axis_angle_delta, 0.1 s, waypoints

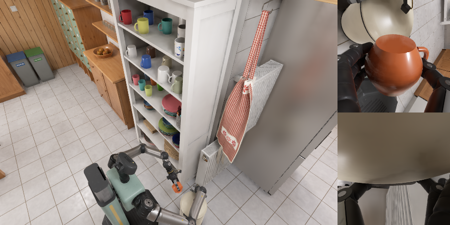R 620 -304 342, 33 10 -94, -29 96 0, 52, tips 0 -40 145, 23 96 134, 0 29 146, -23 88 140. L 439 -167 497, -2 -71 -70, -38 -64 67, 83, tips 0 51 144, 23 -41 146, 0 -50 146, -23 -46 147. Camera -90 -736 2205, 44 57 -70, 79 -61 -1

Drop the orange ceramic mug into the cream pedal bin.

right position: 0.0 0.0 0.7; rotation: -0.69 -0.63 0.35 0.6; gripper: 3.8; thumb: 0.0 0.4 0.0; index: 0.0 -0.5 0.4; middle: 0.0 0.1 0.0; ring: 0.0 0.5 -0.4
left position: 0.0 0.0 0.0; rotation: -1.00 -0.08 0.05 0.4; gripper: 6.8; thumb: 0.0 -3.8 -0.7; index: 0.0 2.2 -0.4; middle: 0.0 2.3 -0.1; ring: 0.0 2.4 -0.3
